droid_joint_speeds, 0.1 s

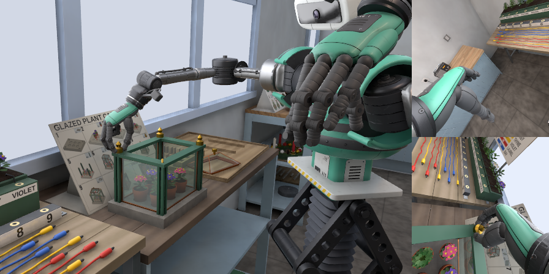R joints 90 57 -92 94 75 -52 22, 571 -226 208, -1 -1 -100, 94 35 -1, 17, tips 14 30 124, 23 62 125, 6 63 124, -10 40 61, -21 40 54. L joints 67 122 -35 120 99 -80 32, 299 484 450, 0 1 -100, -91 -42 0, 96, tips 15 12 123, 21 -106 124, 4 -106 125, -13 -107 122, -28 -104 102. Torso joints 368. Base. Camera 528 887 550, -19 -95 -26, -98 18 5

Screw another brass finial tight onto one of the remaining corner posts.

[0.03, -0.43, -0.02, 0.11, -1.00, -1.24, 2.44, 0.98, 0.000, 0.000, 0.000, 0.000, 0.000, 0.000, 0.000, 0.000, 0.000, 0.000, 0.000, 0.000, 0.000, 0.000, 0.000, 0.00, 0.00, 0.00, -0.01, 0.00, 0.00, 0.00, 0.00, 0.000, 0.000, 0.000, 0.000, 0.000, 0.000, 0.000, 0.000, 0.000, 0.000, 0.000, 0.000, 0.000, 0.000, 0.000, 0.000, 0.000, 0.000, 0.00]
